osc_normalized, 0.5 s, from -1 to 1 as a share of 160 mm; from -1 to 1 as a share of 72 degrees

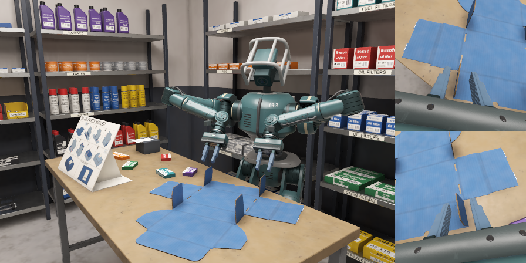R 432 -127 912, 67 0 -74, 0 -100 1, 36. L 434 119 911, 67 2 -74, 1 -100 -2, 36. Base. Camera 1593 477 1303, -85 -48 -20, -49 87 -1

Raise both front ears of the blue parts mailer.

[0.019, 0.040, -0.146, -0.057, -0.001, 0.007, 0.35, -0.001, 0.000, -0.149, -0.030, -0.003, 0.007, 0.35, 0.000, 0.000, 0.000]
